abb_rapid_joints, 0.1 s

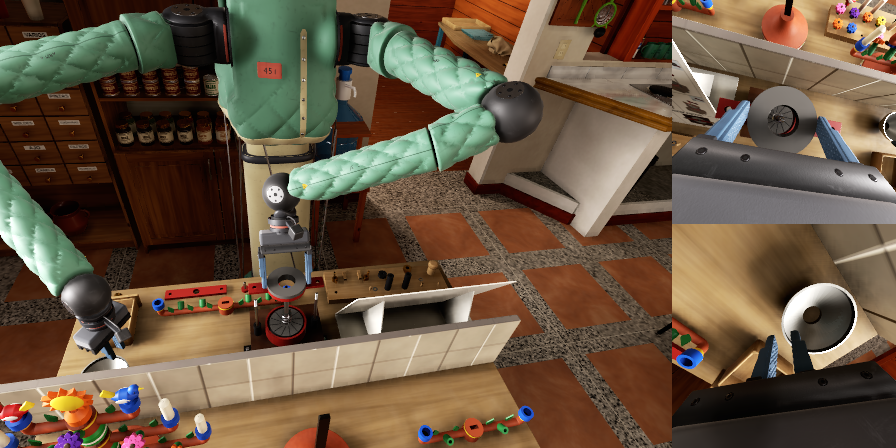R joints 83 66 -122 105 -106 53 -15, 634 -473 87, 0 0 -100, 86 -50 0, 20. L joints 94 20 -118 122 48 -75 -66, 634 -56 275, 50 0 -87, -1 -100 0, 92. Torso joints 887. Base. Camera 1236 -127 975, -73 21 -65, 21 97 9
T_ROB_R: MoveAbsJ [82.7,65.6,-122.1,104.5,-105.8,53.5,-14.6], vmax, fine, tool0;
T_ROB_R: g_MoveTo 20.0;
T_ROB_L: MoveAbsJ [94.3,19.7,-118.5,121.9,47.9,-74.8,-65.9], vmax, fine, tool0;
T_ROB_L: g_MoveTo 91.8;
Set_torso [887.5];
Set_base [0.0,0.0,0.0];

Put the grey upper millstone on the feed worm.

T_ROB_L: MoveAbsJ [92.4,19.3,-119.5,120.8,45.6,-74.4,-65.2], vmax, fine, tool0;
T_ROB_L: g_MoveTo 80.6;
